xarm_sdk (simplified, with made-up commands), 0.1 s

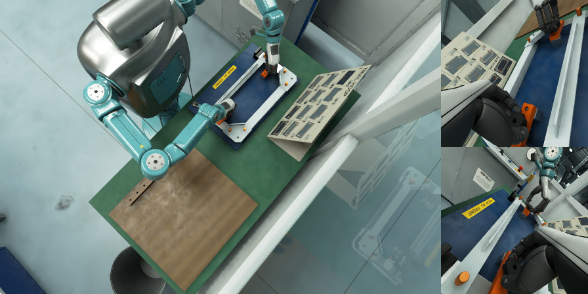R 403 46 75, 0 -1 -100, 25 97 0, 27, tips 14 27 124, 21 68 125, 4 69 125. L 448 351 77, -1 0 -100, -74 67 1, 25, tips 16 -27 124, 22 -66 125, 4 -69 125. Base. Camera 618 -323 1201, -12 19 -97, 83 56 0
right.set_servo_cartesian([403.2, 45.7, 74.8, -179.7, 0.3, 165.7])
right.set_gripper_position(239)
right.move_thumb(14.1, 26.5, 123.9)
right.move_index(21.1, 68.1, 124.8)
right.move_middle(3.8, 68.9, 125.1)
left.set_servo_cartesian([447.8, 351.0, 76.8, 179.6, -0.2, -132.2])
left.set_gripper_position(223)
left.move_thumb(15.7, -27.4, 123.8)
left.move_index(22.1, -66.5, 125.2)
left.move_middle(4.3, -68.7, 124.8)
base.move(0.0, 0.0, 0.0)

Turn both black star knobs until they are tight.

right.set_servo_cartesian([403.1, 47.0, 74.4, -179.8, 0.3, 145.4])
right.set_gripper_position(111)
right.move_thumb(17.8, 51.2, 115.7)
right.move_index(20.8, 52.6, 120.2)
right.move_middle(4.4, 59.3, 122.0)
left.set_servo_cartesian([447.5, 353.0, 76.7, 179.6, -0.2, -152.2])
left.set_gripper_position(90)
left.move_thumb(17.1, -51.3, 115.8)
left.move_index(20.7, -50.1, 120.0)
left.move_middle(4.7, -60.4, 122.1)
